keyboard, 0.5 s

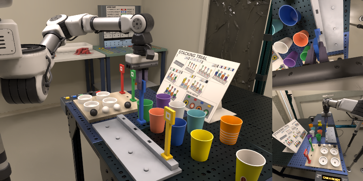R 23 270 784, 1 100 0, -87 1 -50, 9. Base. Camera 492, 0 35 94, 100 -1 0

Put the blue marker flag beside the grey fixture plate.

> d26 f13 s72 x9
